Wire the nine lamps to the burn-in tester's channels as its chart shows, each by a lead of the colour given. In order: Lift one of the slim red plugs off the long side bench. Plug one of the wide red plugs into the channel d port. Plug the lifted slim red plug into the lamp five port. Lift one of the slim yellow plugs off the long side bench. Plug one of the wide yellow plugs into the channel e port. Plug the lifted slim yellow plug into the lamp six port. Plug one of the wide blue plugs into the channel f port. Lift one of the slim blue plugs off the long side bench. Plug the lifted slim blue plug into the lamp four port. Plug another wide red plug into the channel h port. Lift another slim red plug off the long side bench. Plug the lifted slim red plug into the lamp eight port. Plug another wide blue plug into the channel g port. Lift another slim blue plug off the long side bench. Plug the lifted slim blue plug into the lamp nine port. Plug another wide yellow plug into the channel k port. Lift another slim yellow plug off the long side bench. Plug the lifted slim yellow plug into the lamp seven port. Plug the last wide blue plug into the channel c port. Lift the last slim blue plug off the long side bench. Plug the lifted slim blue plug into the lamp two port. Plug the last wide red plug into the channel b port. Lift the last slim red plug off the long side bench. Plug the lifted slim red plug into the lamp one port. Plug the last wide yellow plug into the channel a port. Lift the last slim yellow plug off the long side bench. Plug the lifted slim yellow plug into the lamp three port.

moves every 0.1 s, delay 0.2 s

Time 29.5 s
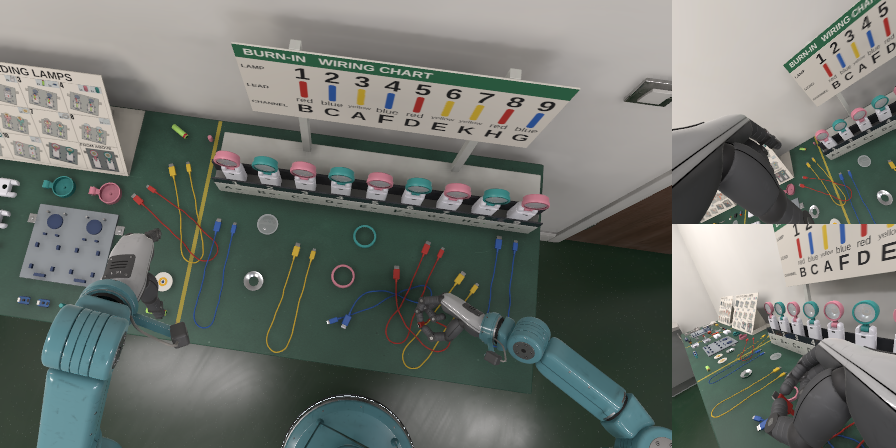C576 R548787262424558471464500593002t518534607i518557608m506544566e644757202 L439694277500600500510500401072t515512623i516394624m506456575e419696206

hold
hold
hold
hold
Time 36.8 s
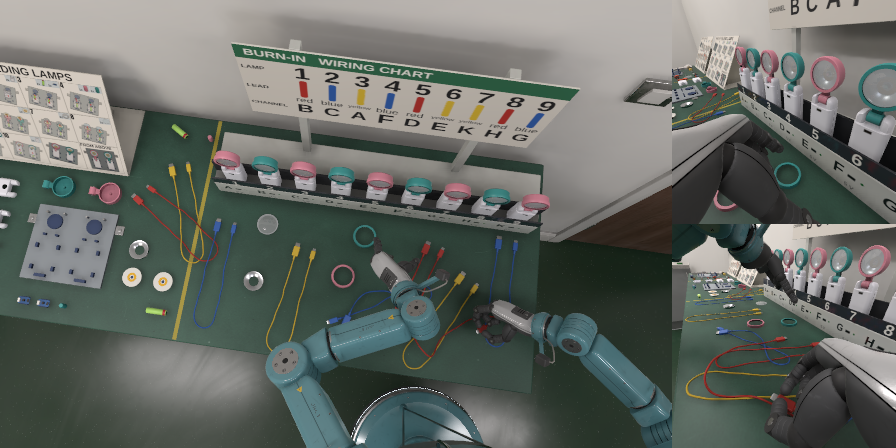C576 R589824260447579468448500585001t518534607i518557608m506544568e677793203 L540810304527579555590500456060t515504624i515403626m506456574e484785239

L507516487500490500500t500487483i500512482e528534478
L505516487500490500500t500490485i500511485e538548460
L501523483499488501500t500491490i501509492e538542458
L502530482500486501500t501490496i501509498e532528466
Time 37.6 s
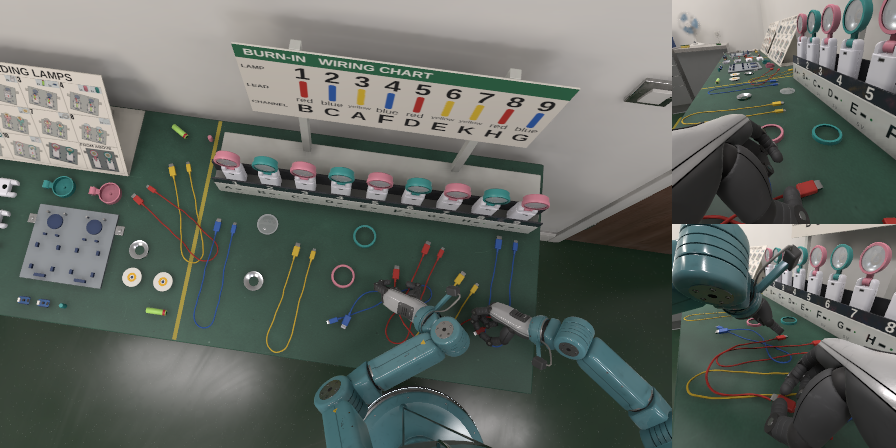C576 R588825259447579468449500586001t518534607i518557608m506544568e677794202 L543830289505580560600500491022t516479607i517428608m506456574e509809219

Lm500499500
Lt500499500i500502500
Lt500497499i501504499m500500498
Lt500501500i500501500m500501500
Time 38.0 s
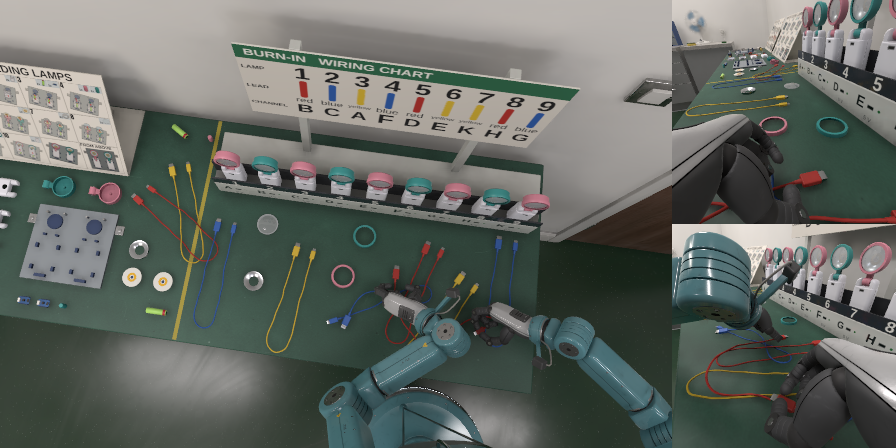C576 R588825259447579468449500586001t518534607i518557608m506544568e677794202 L543832289505580560600499492018t517477607i517431608m506456574e509810218

Lt500498499i500502499m500500499
L499500500t500499500i499498500m500500501
hold
hold
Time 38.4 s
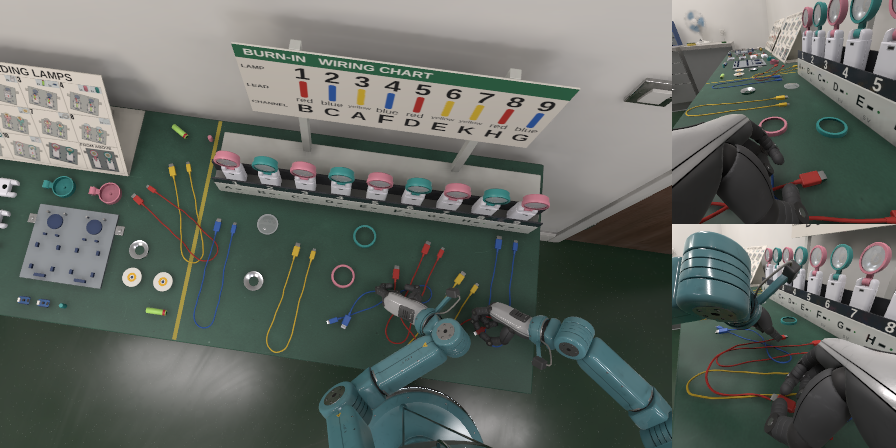C576 R588825259447579468449500586001t518534607i518557608m506544568e677794202 L543832289505580560600499492015t517475606i517433607m506457573e509810218

hold
L500503503
L499507506500502500500e502502496
L499513510500504500500e503504493
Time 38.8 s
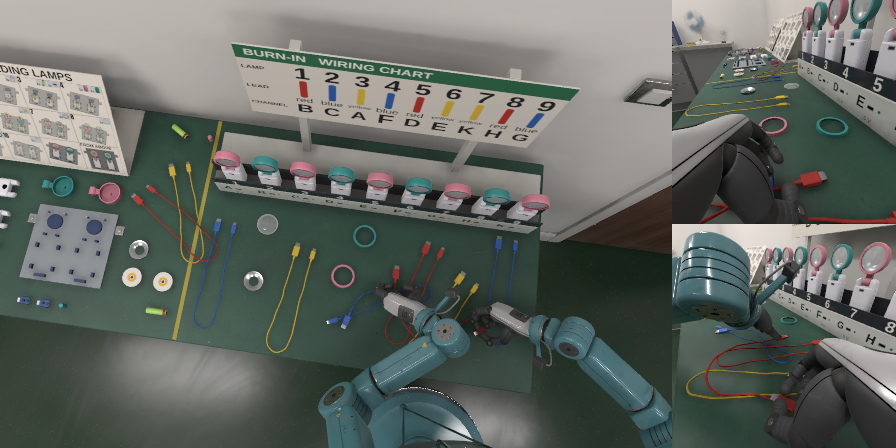C576 R588825259447579468449500586001t518534607i518557608m506544568e677794202 L543833289505580560600499492016t517475606i517431607m506457574e509810218

L500517513500505500500
L500517512500505500500
L500513510
L500508506
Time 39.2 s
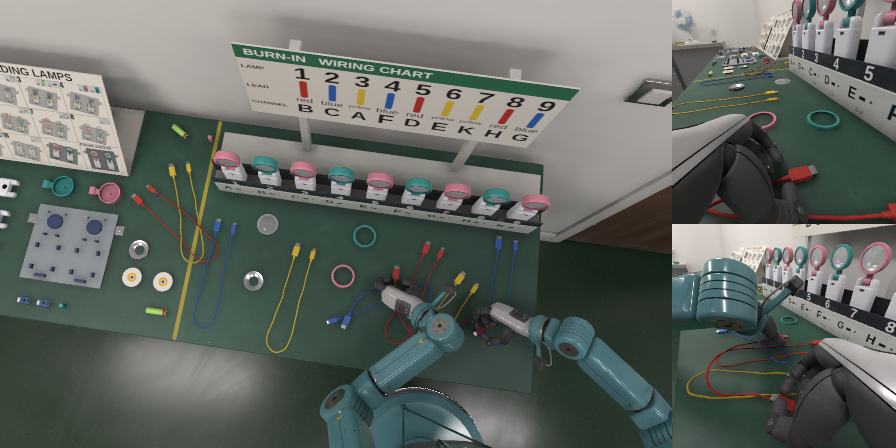C576 R588825259447579468449500586001t518534607i518557608m506544568e677794202 L543839294509580559599500486016t517475606i517431607m506457574e509811216

L500504503500501500500
Li500500501
L500504501t501496501i500504501
hold
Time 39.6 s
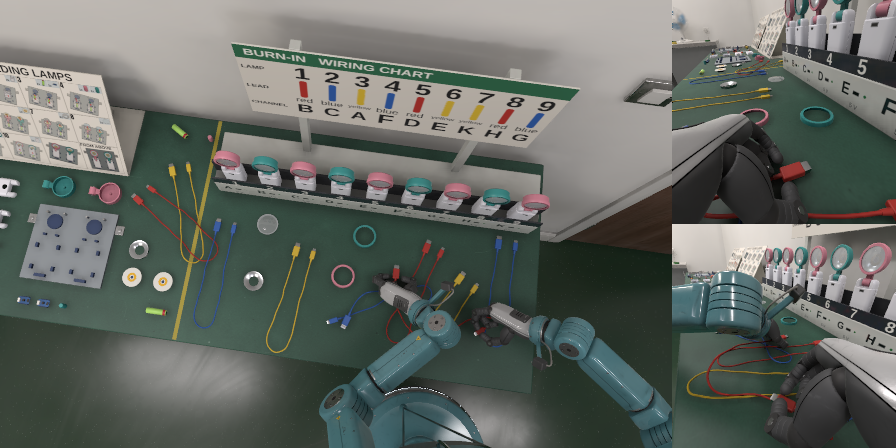C576 R588825259447579468449500586001t518534607i518557608m506544568e677794202 L543840296510580559599499484016t517475606i517431607m506457574e509810216

Li501504501
Lt500497500i501505500
hold
Lt500497500i500505500
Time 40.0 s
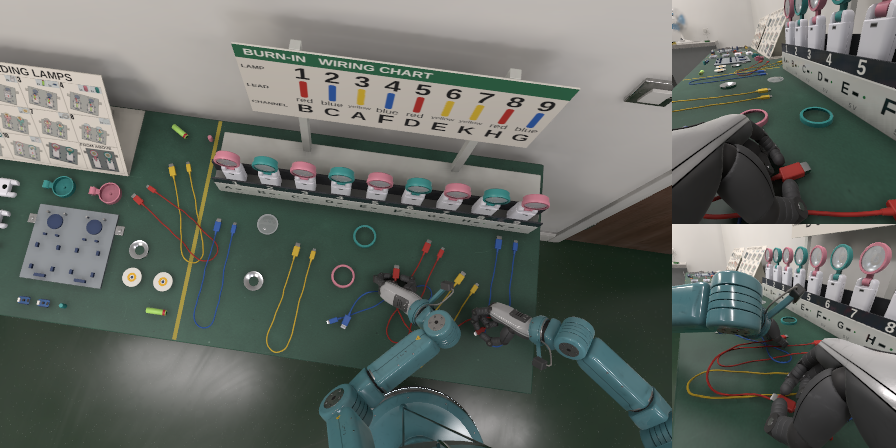C576 R588825259447579468449500586001t518534607i518557608m506544568e677794202 L543840296510580559599500484011t518472606i518435608m506457574e509810217

Li500504500
Lt499497500i500504500
Lt499497500i500504501
Lt499499500i500500501
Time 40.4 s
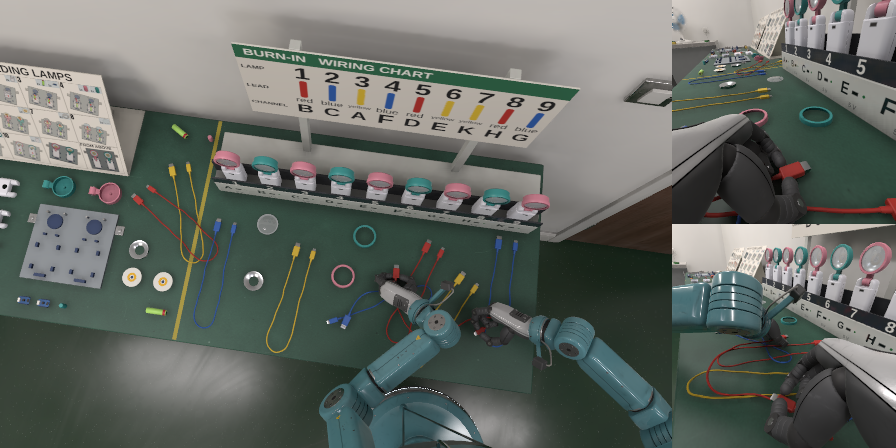C576 R588825259447579468449500586001t518534607i518557608m506544568e677794202 L543841296510580559599500484006t519469606i518440607m506457574e509810217

Lt499498499i500502499m500500499
Lt500495498i501504498m500500497
L500502500
L500500500500500500500m500500497
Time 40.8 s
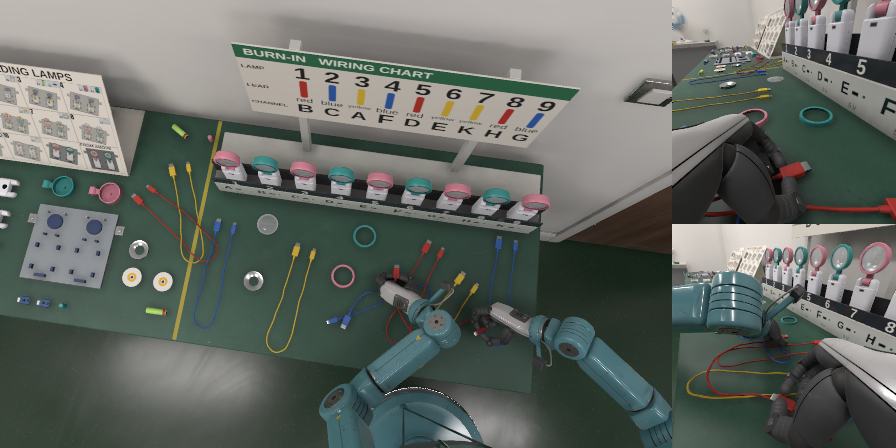C576 R588825259447579468449500586001t518534607i518557608m506544568e677794202 L543841296510580559599500484005t519468606i518441607m506457574e509810217

L500493500i500504499m500500497
L500484500
L500479500t499498499i500503499m500500497
L500480500m500500497
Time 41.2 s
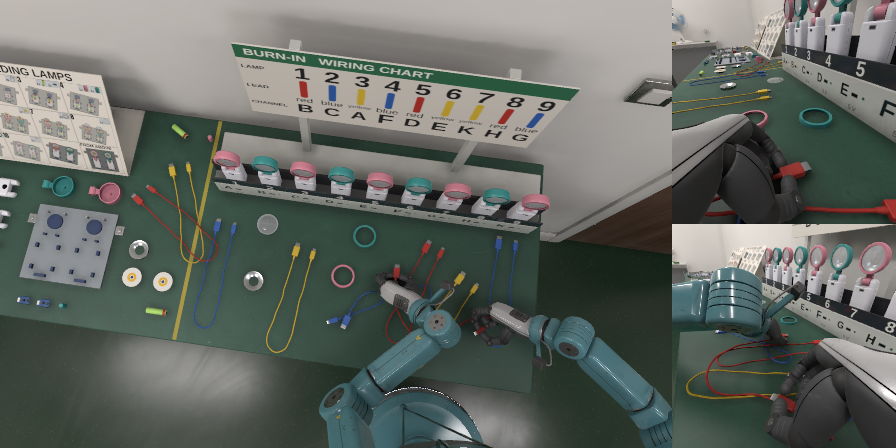C576 R588825259447579468449500586001t518534607i518557608m506544568e677794202 L543838296510580559599500484004t518467606i518440608m506457569e509810217

L500486500
L500494500m500499500
Lm500500501
hold
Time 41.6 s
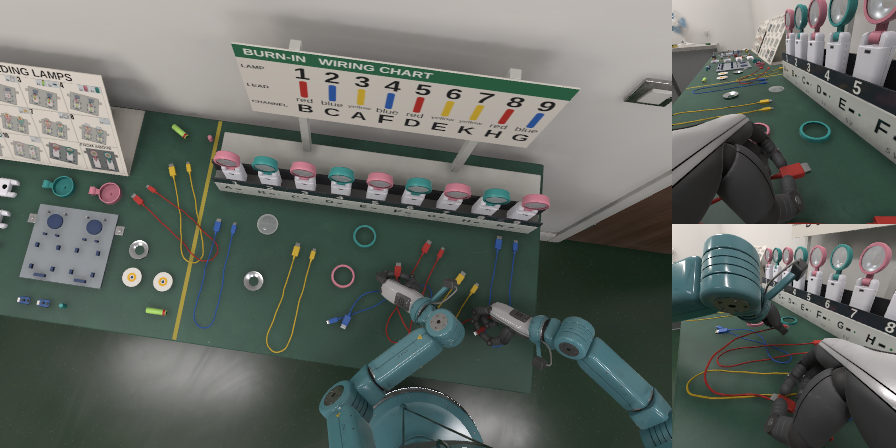C576 R588825259447579468449500586001t518534607i518557608m506544568e677794202 L543832296510580559599500484004t518467606i518440608m506456567e510810218

hold
R499493497 L499492498502500500500
R497484494500498500500 L498482496506500499500
R495470489500495500500 L495467494511500498500e497504489
R493457484500493500500 L493453492515500498500e501506484
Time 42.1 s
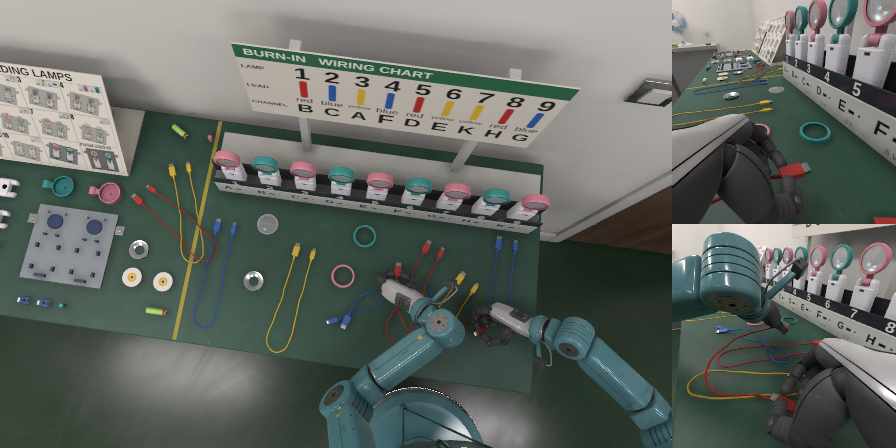C576 R588823258447579468448500586001t518534607i518557608m506544568e678793203 L543829296510578561599500484004t518467606i518440608m506456568e509810218

R491448481500492500500 L492443490517500498500e499504488
R490444479500491500500 L491439489519500498500t500498499e501504489
R489442478500490500500t501504498m500500499 L489440491519499497500
R490444480499491500500i501496499m500500498 L488446494517499497500i501504498m500499499
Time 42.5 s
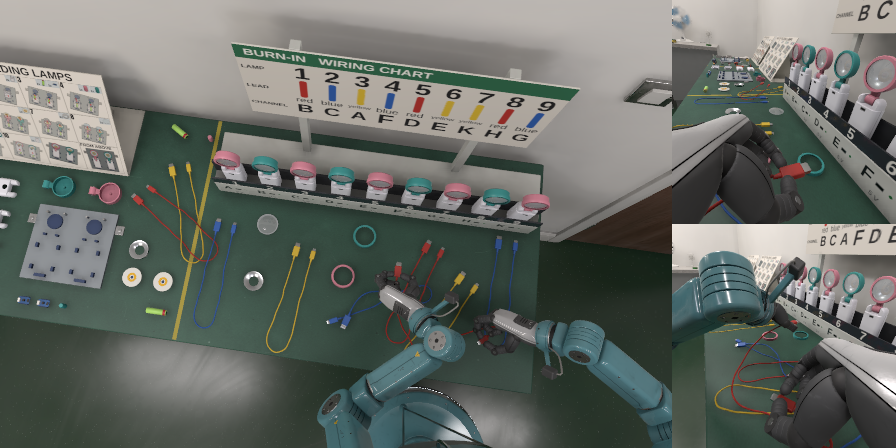C576 R585804251451579463440500580001t518534607i518557608m506544568e679787209 L540808293513563577599500484004t518467606i518440608m506457568e508812212

R490451485496494502500m500500497 L482464504511499499500t500497498i501505498m500499498e497500500
R490461493493498503500t500505497i501496498 L476486515503499501500m500500497e496500498
R491476504488503505500m500501498 L470511526495499502500m500500497e489498502
R492489514483508507500t500504498i500497498 L466528534489499503500e482495506
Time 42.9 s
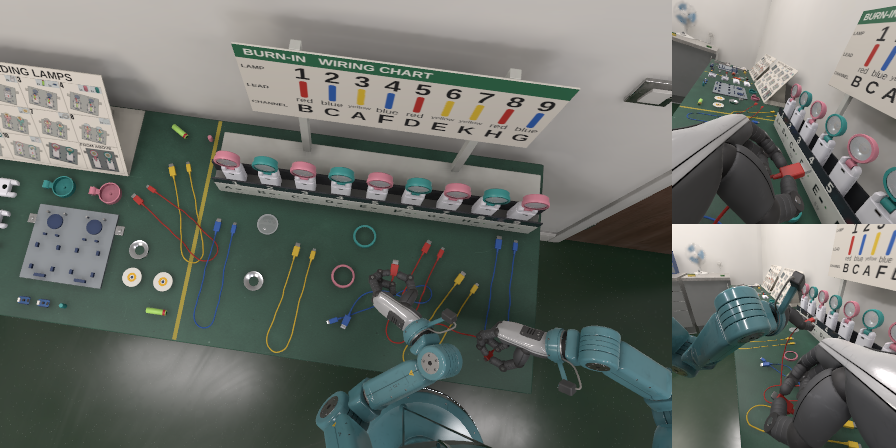C576 R581783244454578457432501574001t519534607i519557608m506544566e677780217 L535789292514547587599500485004t518467606i518440608m506456567e508812212

R491497520480512508500 L465540536487499503500t500497499e482494507
R492500522479513508500 L467545534487499503500e485494506
R492502522479514508500t500503499m500499501 L469549531488500503500e488495506
R492503522480514508500i500497499m500499502 L472551530489500502500e491495508
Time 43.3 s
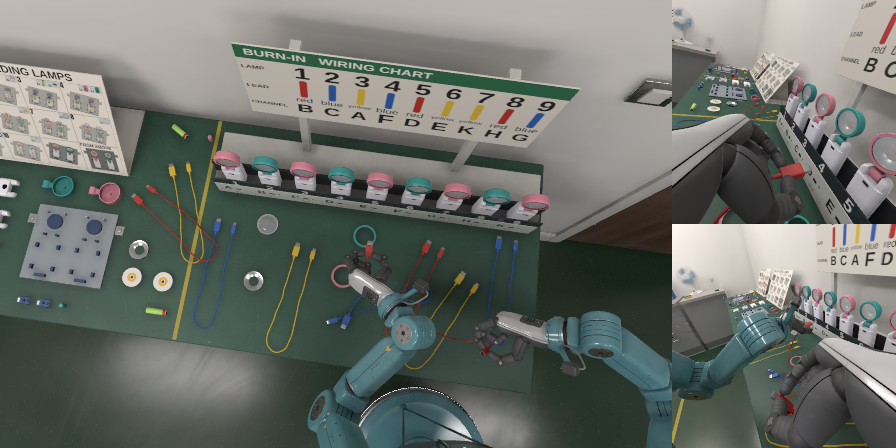C576 R577776248443562446439512579002t519534606i518557608m506545564e673780220 L521799305511558581599502486004t518467606i518440608m506456564e502810214

R492506521480514508500 L475549529490499502500t501496498m500499499e496494511
R492510521479514508500m500500502 L479544528491499502500e500493515
R492512521479514508500 L487533525494500501500
R492514520480513508500 L494523522496500500500
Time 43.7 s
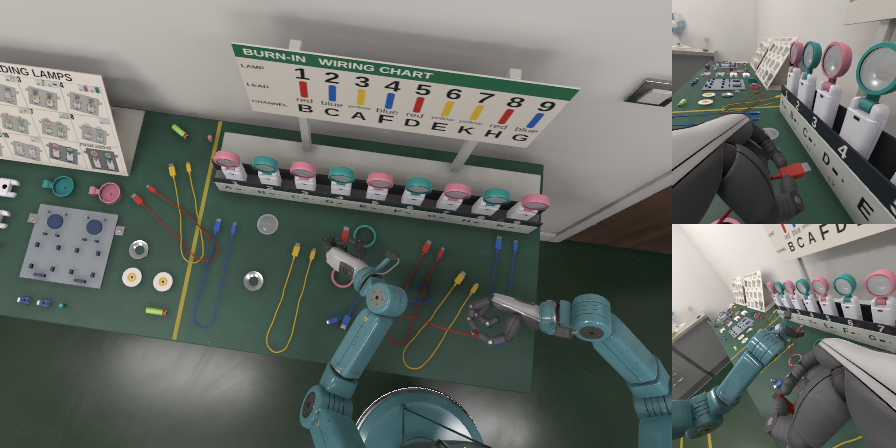C576 R573777259424534445455533583001t519534607i518557608m506544566e668786219 L508823319507572569599503486004t518467606i518441608m506455563e499807220

R492514519480513507500 L499513516
R491514519479514507500i501497498 L501506510
R491514519479514508500t501504498i501496497m500500499 L501502505t500497498
R491513519480514508500m500501498 Lt499498499i500503499m500501501
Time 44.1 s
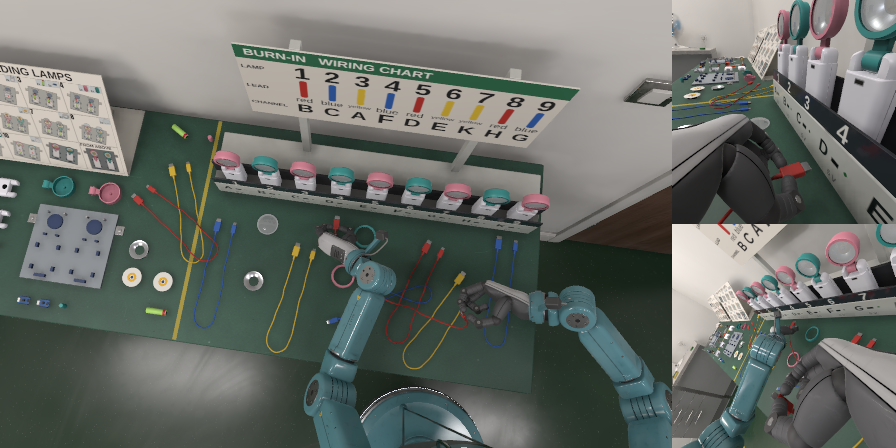C576 R569782268411508455465554577001t518534607i518557608m506544567e663791217 L505831327507575566599503486005t518467606i518441608m506455563e501805225

R491513520480514507500i501495498 Lm500501503
R491514519479514507500t500505498m500501498 Lt500499499m500501504
R491515518479514508500m500500498
R490517518479514508500m500500498
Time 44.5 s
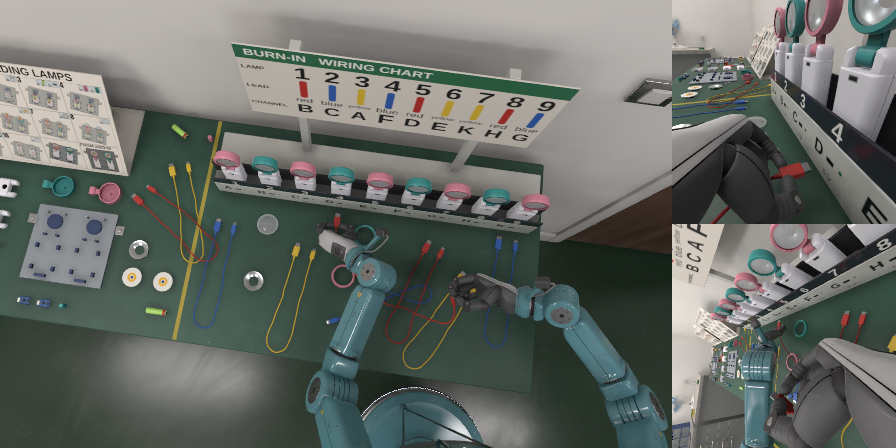C576 R565786276405488472472570566002t519534607i519556608m506545565e659794216 L506832328507575566599503486004t518467606i518440608m506456564e502805225

R490520519479514508500
R490523519479514507500
R490524518480513507500
R489524517480513508500e483505498
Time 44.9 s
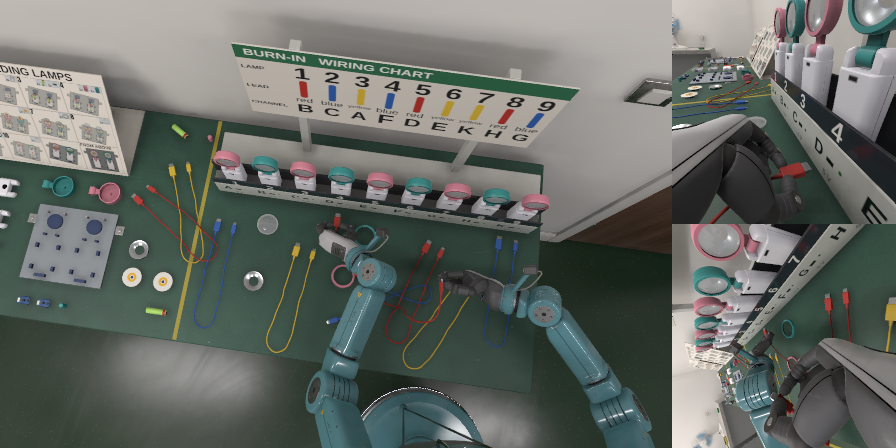C576 R561793285404472498474585547002t519534607i519556608m506545563e653799214 L506832328507575566599503486004t518467606i518440608m506456567e502805225

R490522517480513507500
R491521515482512506500
R493516511487509504500
R496509507492506503500
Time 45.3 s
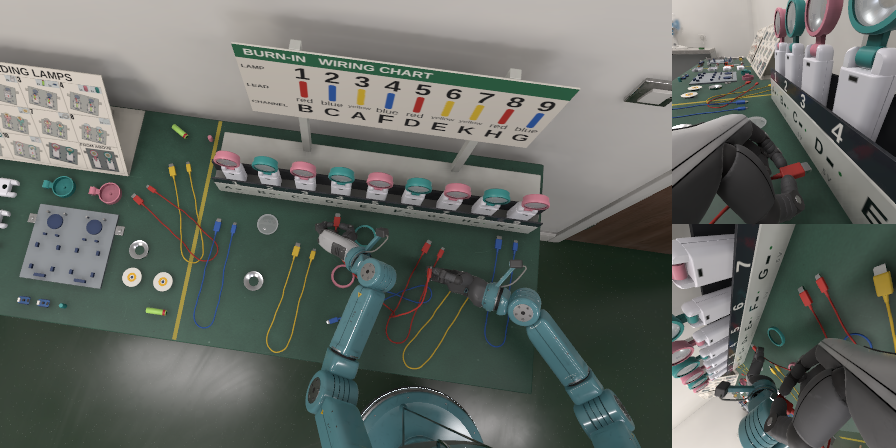C576 R556803295411464528470593523002t519534607i519556608m506545563e643801213 L506832328507575566599503486004t518467606i518440608m506456567e502805225

R498504504i500497498
R499501501499501500500t500503498i500498498m500500501
Rm500499503
Ri500498499
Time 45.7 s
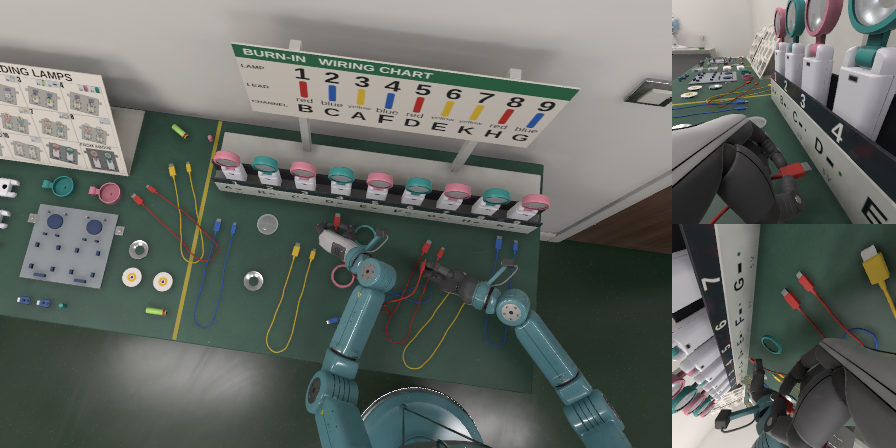C576 R555807298415464539467593515002t519534607i519556608m506545563e641802213 L506832328507575566599503486004t518467606i518440608m506456567e502805225

Rm500500503
Lt500498499i501504498m500500502
L500500503500500501500t500495498i501507496m500500501
L501500506t500492496i502510494m500500499
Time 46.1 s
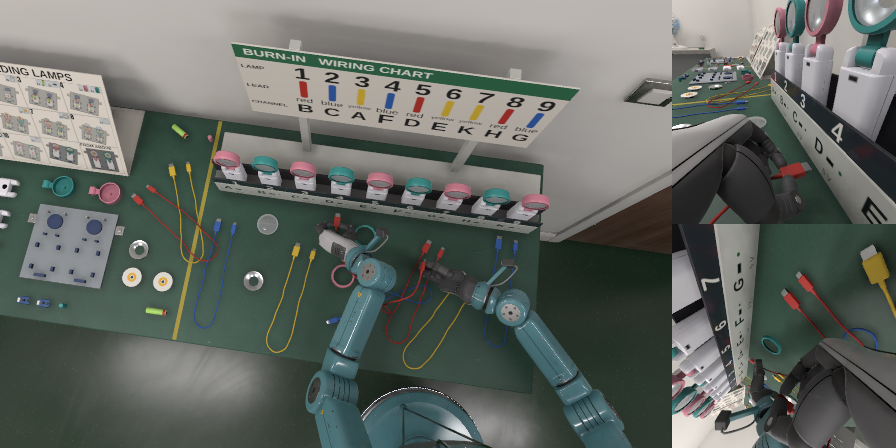C576 R555807298415464539468593515001t519534607i518557608m506544566e641802213 L506832328507575566599503486004t518467606i518440608m506456567e502805225

L502500510499501502500t500491496m500500497
L502500513
L502500512499501501500m500500497
L502500508499501501500m500499498
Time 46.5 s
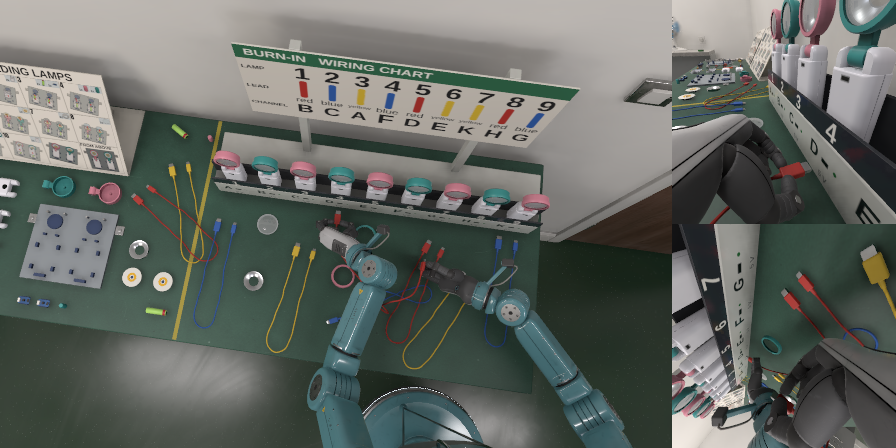C576 R555807298415464539468593515002t519534606i518557608m506544567e641802213 L506832331506576565599505485004t518467606i518441608m506456566e504803229

L501500504
hold
hold
hold
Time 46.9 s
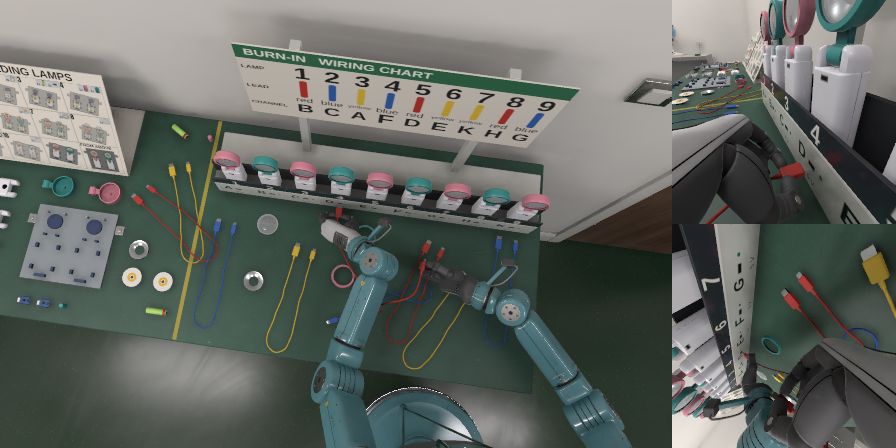C576 R555807298415464539468593515002t519534606i518557608m506544567e641802213 L507832334505577564599506485004t518467606i518441608m506455563e505802231

L500500500500500499500
L500499501500500498500
hold
L500500502
L500500502
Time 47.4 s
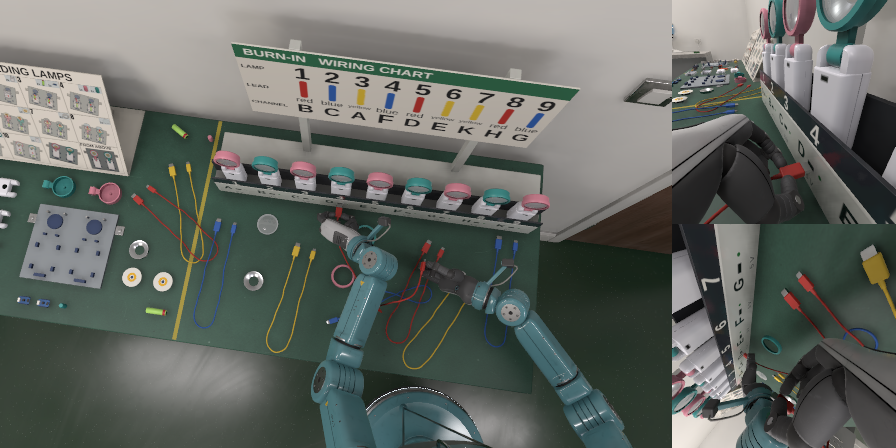C576 R555807298415464539468593515002t519534606i518557608m506544567e641802213 L507832335507576564599504484004t518467606i518441608m506455563e505801231

L500500503
L500500503
L500500503
L501499504t501488494i502512493m500500499
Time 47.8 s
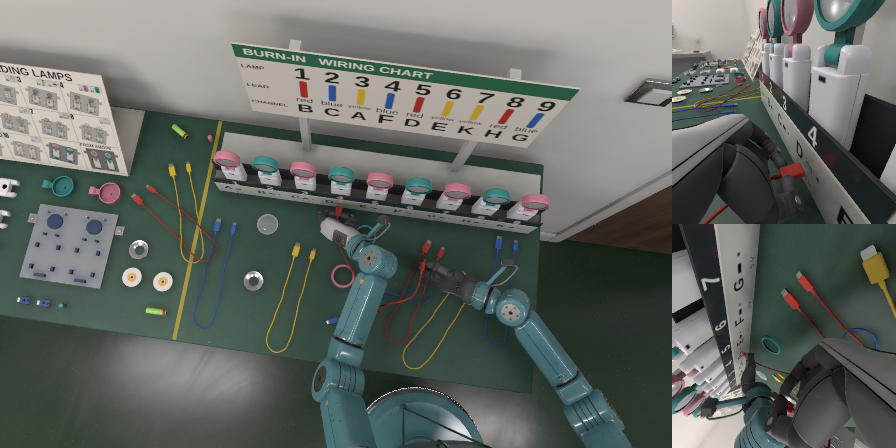C576 R555807298415464539468593515002t519534606i518557608m506544567e641802213 L507832335507576564599504485004t518467606i518441608m506455563e505801231

L501499504t502486493i503514492
Lt502484492i503516491
Lt503483491i504518489
Lt503481489i504519487
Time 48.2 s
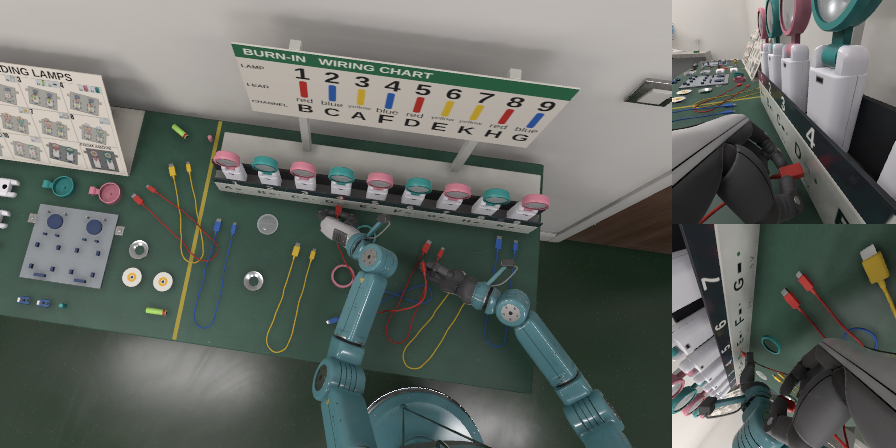C576 R555807298415464539468593515002t519534606i518557608m506544567e641802213 L507832336507577564599504485004t517467606i518440608m506455563e505801232

Lt503480489i503520486
Li504520486
hold
hold
